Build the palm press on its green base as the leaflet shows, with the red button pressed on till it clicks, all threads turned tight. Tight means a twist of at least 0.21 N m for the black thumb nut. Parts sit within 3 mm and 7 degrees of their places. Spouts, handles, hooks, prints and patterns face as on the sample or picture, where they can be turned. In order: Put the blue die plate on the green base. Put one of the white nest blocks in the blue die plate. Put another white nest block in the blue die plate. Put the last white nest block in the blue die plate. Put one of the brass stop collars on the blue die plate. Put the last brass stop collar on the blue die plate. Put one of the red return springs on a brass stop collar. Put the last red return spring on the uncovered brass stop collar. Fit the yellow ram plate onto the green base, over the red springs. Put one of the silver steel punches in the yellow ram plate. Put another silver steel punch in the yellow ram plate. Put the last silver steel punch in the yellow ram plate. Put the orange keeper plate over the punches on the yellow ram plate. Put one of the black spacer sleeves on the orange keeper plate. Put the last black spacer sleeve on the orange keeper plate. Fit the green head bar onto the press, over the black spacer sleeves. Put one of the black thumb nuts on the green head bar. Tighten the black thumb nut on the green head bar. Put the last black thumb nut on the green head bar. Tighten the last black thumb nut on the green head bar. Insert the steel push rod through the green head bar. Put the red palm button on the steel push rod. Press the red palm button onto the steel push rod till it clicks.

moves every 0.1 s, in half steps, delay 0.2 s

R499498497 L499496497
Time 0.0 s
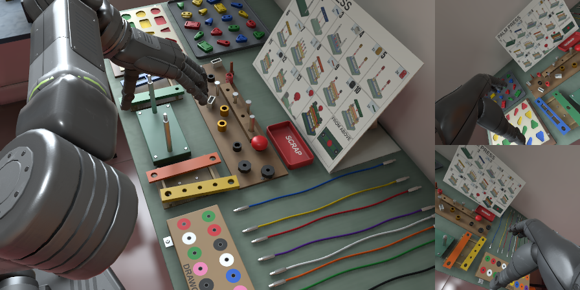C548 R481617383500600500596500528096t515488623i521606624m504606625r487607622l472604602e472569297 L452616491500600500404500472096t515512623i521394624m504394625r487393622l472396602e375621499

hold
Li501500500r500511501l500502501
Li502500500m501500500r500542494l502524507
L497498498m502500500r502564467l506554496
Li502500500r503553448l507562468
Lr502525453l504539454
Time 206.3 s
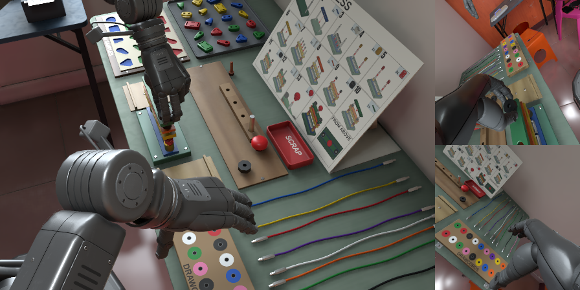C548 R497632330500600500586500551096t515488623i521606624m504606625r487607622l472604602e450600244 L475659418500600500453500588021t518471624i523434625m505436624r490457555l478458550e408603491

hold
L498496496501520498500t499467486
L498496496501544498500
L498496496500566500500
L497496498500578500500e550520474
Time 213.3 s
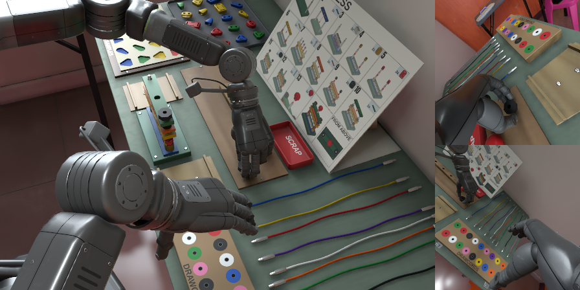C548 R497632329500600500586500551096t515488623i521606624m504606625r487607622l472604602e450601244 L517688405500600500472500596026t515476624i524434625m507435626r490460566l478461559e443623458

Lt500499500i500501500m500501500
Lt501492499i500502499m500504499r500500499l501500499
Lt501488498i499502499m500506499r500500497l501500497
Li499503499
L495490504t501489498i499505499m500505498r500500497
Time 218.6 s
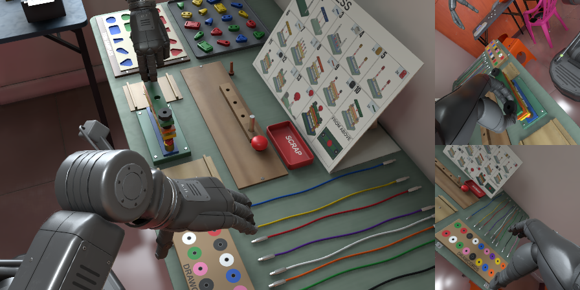C548 R497632329500600500586500551096t515488623i521606624m504606625r487607622l472604602e450600244 L462658449501600499489501599021t515474624i523438625m506437625r490457556l478458551e391606497

hold
L498500499
hold
Lt500488497i499505499m500506498
Lt500499500i500501500m500501500
Lt500501500i500499500m500499500
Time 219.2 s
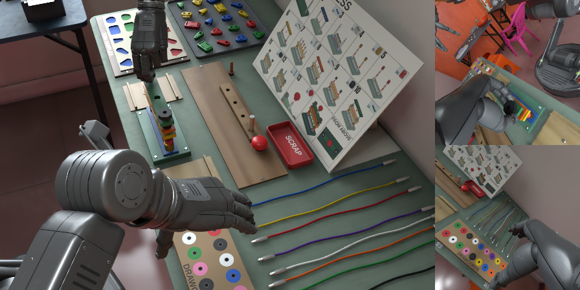C548 R497632329500600500586500551096t515488623i521606624m504606625r487607622l472604602e450600244 L462658449501600498507502600023t515476624i524438625m506437625r490457556l478458551e394607497

Lt500501500i500498500m500498500
Lt500501500i500498500m500498500
Lt500502500i500497500m500497500
Lt500507500i500491500m500491500r500501502l500501501
Li500491500r500502506l500500503
Lt500503500r500501504l500501504
Lt500499500i500497500r500503504l501502506
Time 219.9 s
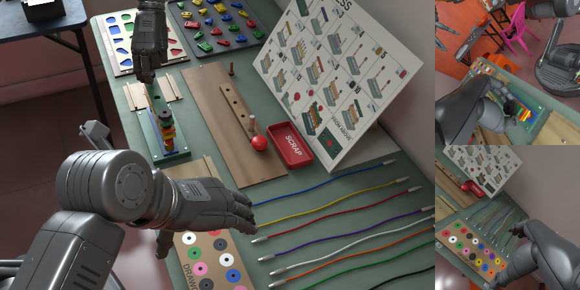C548 R497632329500600500586500551096t515488623i521606624m504606625r487607622l472604602e450600244 L462658449501600498507501600035t515480624i524431625m506430625r490457557l478459552e394607497

L498498499500490500500r500502504
L498498499500468500500l500501502
L498498499500442500500l500500502
L498496499500420500500r500500502
L500498500500410500500
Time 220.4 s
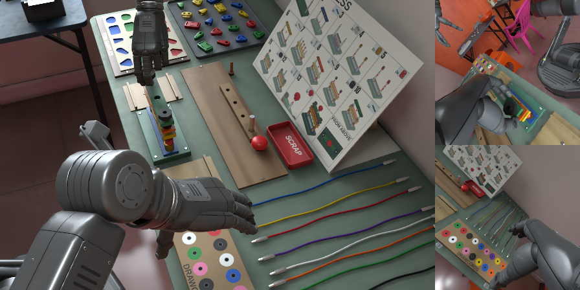C548 R497632329500600500586500551096t515488623i521606624m504606625r487607622l472604602e450600244 L462658449501600499490501600040t516481624i524426625m506426625r490461564l478461558e389607498

L500498500500408500500r500499501
L500496500500412500500r500499501
L499496497498416499500e464492502
L499498497498418499500
L500498500500420500500
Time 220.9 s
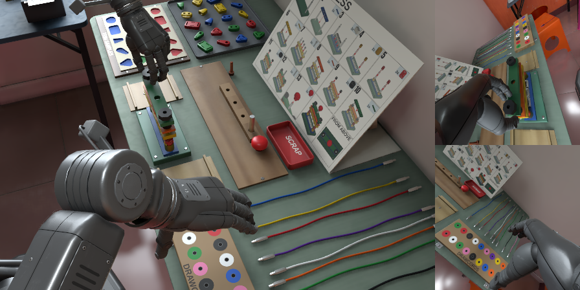C548 R497632330500600500586500551096t515488623i521606624m504606625r487607622l472604602e450600244 L463658449501600500421501561040t516481624i524426625m506426625r490460566l478461559e374607500

L502498501500420500500
L502498501500416500500
L502498501500412500500
L502498501500408500500
L502496501500420500500
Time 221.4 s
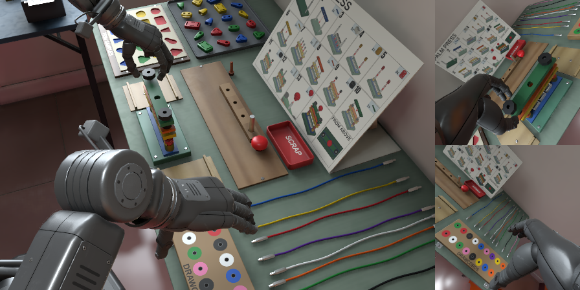C548 R497632330500600500586500551096t515488623i521606624m504606625r487607622l472604602e450600244 L463658449501600500401501490040t516481624i524426625m506426625r490460566l478461559e381605499

L500498500502440501500
L499498502502468501500
L497498501
hold
hold
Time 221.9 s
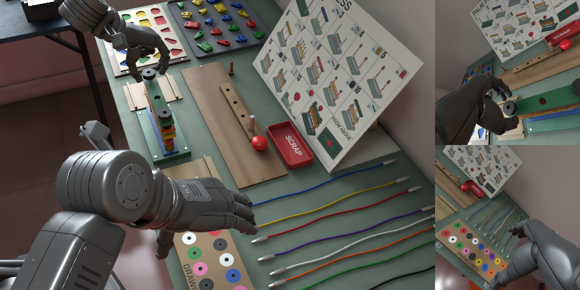C548 R497632329500600500586500551096t515488623i521606624m504606625r487607622l472604602e450600244 L463658449501600501420501441040t516481624i524426625m506426625r490460566l478461559e394603496

hold
L500498500
L505500506
L510500514497500501500
L505500521
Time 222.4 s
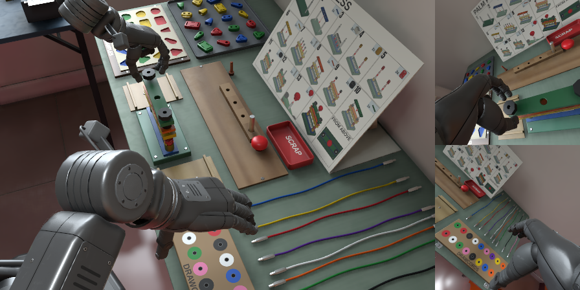C548 R497632329500600500586500551096t515488623i521606624m504606625r487607622l472604602e450600244 L464658450500600501419501441040t516481624i524426625m506426625r490460566l478461559e394603496

L497498525t499498500
L501500530t498495500
L511500530t497493499
L520500524t498491499
L528500512t501489499
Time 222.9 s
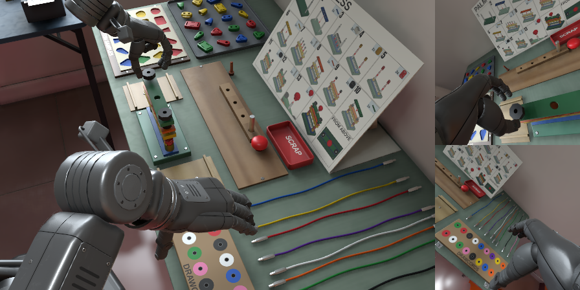C548 R497632329500600500586500551096t515488623i521606624m504606625r487607622l472604602e450600244 L465658456500600500419500441046t513487625i524426625m506426625r490460566l478461559e389604498

L530498499t504489499
L529498486t507490500
L520498475t509493500
L508500467t509500501
L497500466t508504501
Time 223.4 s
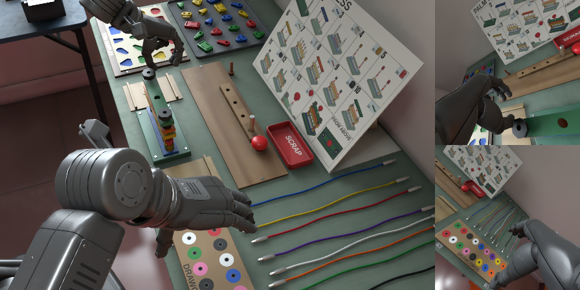C548 R497632330500600500586500551096t515488623i521606624m504606625r487607622l472604602e450600244 L472658456500600500419500441031t511472623i524426625m506426625r490460566l478461559e395604496

L484500470t506508501
L475500480t503510501
L470498491t499509501
L469498503t496506501
L472498512t494505501
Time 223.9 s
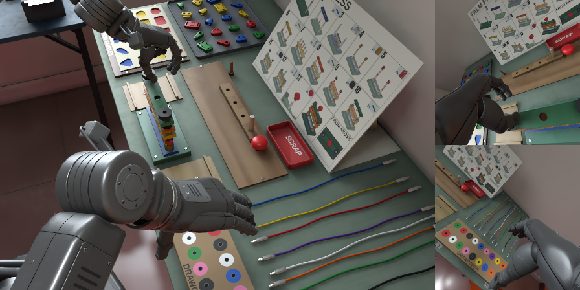C548 R497632329500600500586500551096t515488623i521606624m504606625r487607622l472604602e450601244 L469658449500600500419500441037t522478624i524426625m506426625r490460566l478461559e397604496

L481498521t493503500
L489500529t492501500
L501500530
L511498527t494495499e485494504
L520498521t497493499
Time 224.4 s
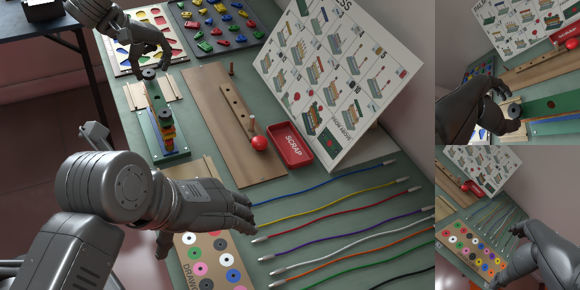C548 R497632329500600500586500551096t515488623i521606624m504606625r487607622l472604602e450600244 L465659454500600500420500441046t515487625i524426625m506426625r490460566l478461559e390605498

L528498512t499492499
L530498499t502491500
L528496488t505491500
L522496476t509492500
L513498468t512496501
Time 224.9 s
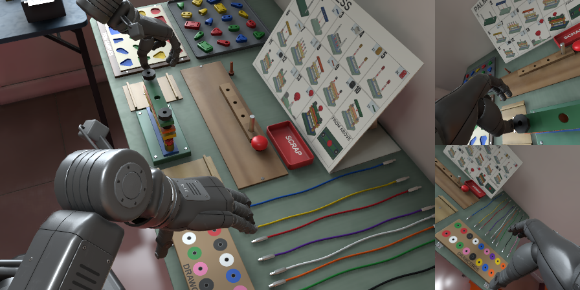C548 R497632330500600500586500551096t515488623i521606624m504606625r487607622l472604602e450600244 L470659457500600500419500441038t505480623i524426625m506426625r490460566l478461559e393604497

L500500466t512503501
L486500468t510508502
L474500477t506511502
L469500488t502512502
L470500501t498511501
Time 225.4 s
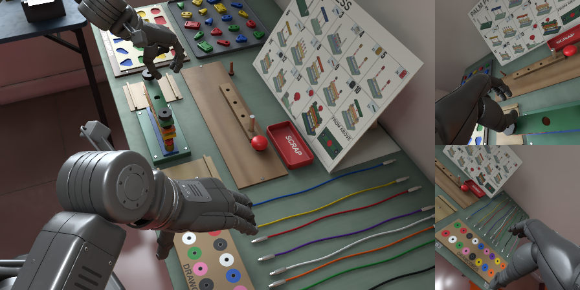C548 R497632329500600500586500551096t515488623i521606624m504606625r487607622l472604602e450600244 L470658450500600500419500441032t521474624i524426625m506426625r490460566l478461559e398603495

L475500512t497507500
L481500521t495504500
L489498526t495501500
L501498527t494498500
L512498525t495496500
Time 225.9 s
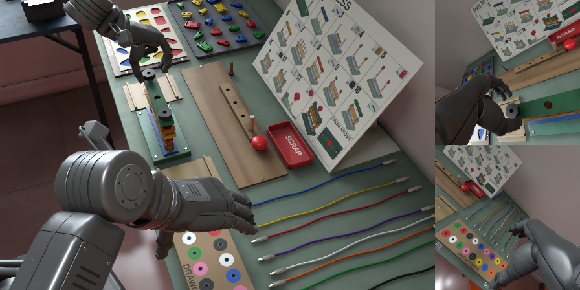C548 R497632329500600500586500551096t515488623i521606624m504606625r487607622l472604602e450600244 L464659453500600500420500441046t518487625i524426625m506426625r490460566l478461559e391605497

L521498519t497494499
L526498511t499491499e511492498
L530498499t502489499
L529496486t506488500
L523496474t509489500
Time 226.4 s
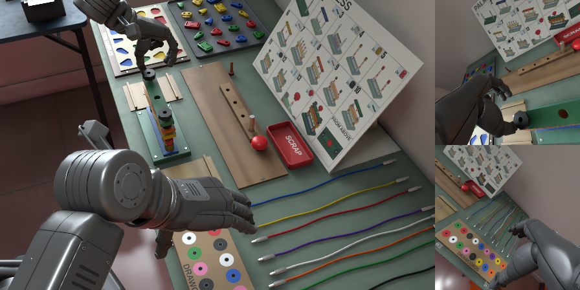C548 R497632330500600500586500551096t515488623i521606624m504606625r487607622l472604602e450601244 L469659458500600500419500441045t507486624i524426625m506426625r490460566l478461559e391604497

L513498468t513494501
L498500464t512501501
L484500467t509506501
L474500477t505509502
L470500487t501511502
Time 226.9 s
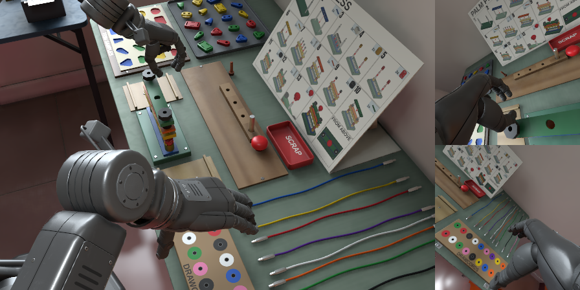C548 R497632329500600500586500551096t515488623i521606624m504606625r487607622l472604602e450601244 L472659451500600500419500441029t519471623i524426625m506426625r490460566l478461559e398603495

L472500502t498509501
L472500509t496507500
L473498503t494504500
L479498492t494502500
L487498491t496499500
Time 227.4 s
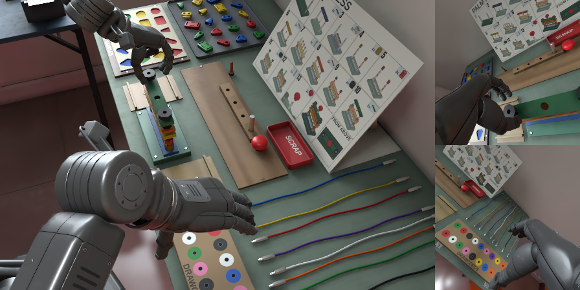C548 R497632329500600500586500551096t515488623i521606624m504606625r487607622l472604602e450601244 L464659450500600500420500441042t519484625i524426625m506426625r490460566l478461559e393604497

Lt498497500
hold
hold
hold
L507496507
L514496515
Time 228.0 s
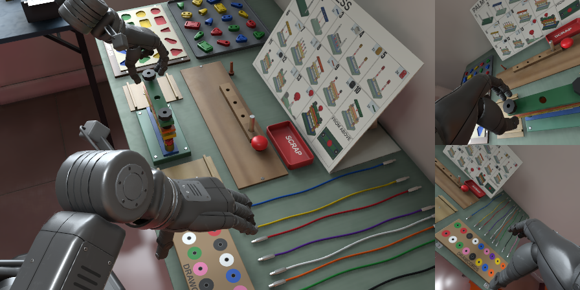C548 R497632329500600500586500551096t515488623i521606624m504606625r487607622l472604602e450601244 L463659449500600500420500441040t515481625i524426625m506426625r490460566l478461559e393604497

L507498522
L497498525e477500506
L501498527t499496499e477494506
L509498528t498494499e486498503
L521500522t499492499
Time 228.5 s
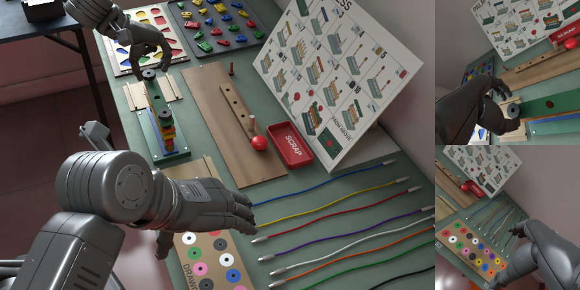C548 R497632329500600500586500551096t515488623i521606624m504606625r487607622l472604602e450600244 L464659454500600500419500441045t516486625i524426625m506426625r490460566l478461559e390604498

L526500511t500490499
L530498499t503490499
L528498488t506490499
L522498476t509493500
L512498469t510498501
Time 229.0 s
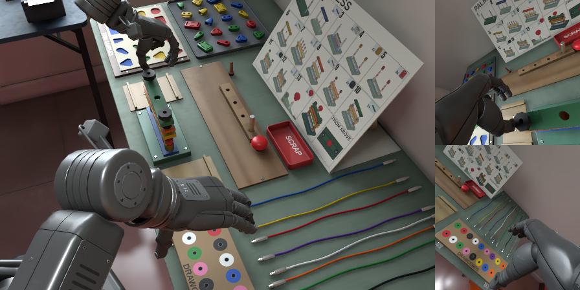C548 R497632330500600500586500551096t515488623i521606624m504606625r487607622l472604602e450601244 L470659458500600500419500441038t508479623i524426625m506426625r490460566l478461559e393604497

L498500467t509503502
L486500471t506507502
L478498480t502508501
L472500488t499509501
L471500499t497508501
